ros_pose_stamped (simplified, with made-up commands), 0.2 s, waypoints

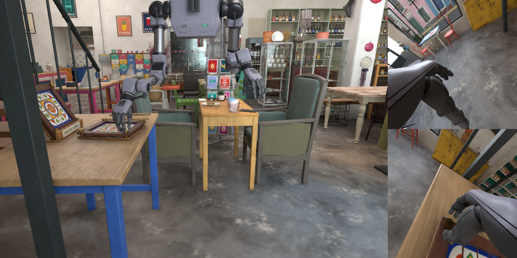R 500 -281 844, 0 0 -100, 99 -11 0, 39, tips 15 20 124, 23 74 125, 5 74 125, -11 40 66, -27 38 59. L 280 320 983, 0 0 -100, -86 -50 0, 96, tips 15 12 123, 26 -105 124, 5 -106 125, -16 -106 122, -40 -102 103. Base. Camera 1601 232 1162, -95 -15 -27, -16 99 -1
right_pose: {position: {x: 0.5005, y: -0.2807, z: 0.8436}, orientation: {x: -0.743, y: -0.669, z: 0.002, w: 0.001}}
right_gripper: {position: 0.0391}
right_thumb: {thumb_x: 0.0148, thumb_y: 0.0197, thumb_z: 0.1241}
right_index: {index_x: 0.0229, index_y: 0.0738, index_z: 0.1250}
right_middle: {middle_x: 0.0050, middle_y: 0.0738, middle_z: 0.1251}
right_ring: {ring_x: -0.0113, ring_y: 0.0403, ring_z: 0.0661}
right_little: {little_x: -0.0271, little_y: 0.0380, little_z: 0.0591}
left_pose: {position: {x: 0.2799, y: 0.3198, z: 0.9829}, orientation: {x: 0.867, y: -0.498, z: 0.001, w: 0.001}}
left_gripper: {position: 0.0960}
left_thumb: {thumb_x: 0.0150, thumb_y: 0.0120, thumb_z: 0.1231}
left_index: {index_x: 0.0259, index_y: -0.1055, index_z: 0.1244}
left_middle: {middle_x: 0.0050, middle_y: -0.1062, middle_z: 0.1253}
left_ring: {ring_x: -0.0161, ring_y: -0.1063, ring_z: 0.1217}
left_little: {little_x: -0.0397, little_y: -0.1020, little_z: 0.1032}
base: {forward: 0.0000, left: 0.0000, turn_left: 0.000}

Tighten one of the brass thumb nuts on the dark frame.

right_pose: {position: {x: 0.5005, y: -0.2807, z: 0.8346}, orientation: {x: -0.744, y: -0.669, z: 0.001, w: 0.001}}
right_gripper: {position: 0.0300}
right_thumb: {thumb_x: 0.0148, thumb_y: 0.0246, thumb_z: 0.1242}
right_index: {index_x: 0.0229, index_y: 0.0699, index_z: 0.1250}
right_middle: {middle_x: 0.0050, middle_y: 0.0689, middle_z: 0.1251}
right_ring: {ring_x: -0.0114, ring_y: 0.0404, ring_z: 0.0657}
right_little: {little_x: -0.0273, little_y: 0.0379, little_z: 0.0585}
left_pose: {position: {x: 0.2799, y: 0.3199, z: 0.9829}, orientation: {x: 0.867, y: -0.498, z: 0.001, w: 0.001}}
left_index: {index_x: 0.0259, index_y: -0.1054, index_z: 0.1244}
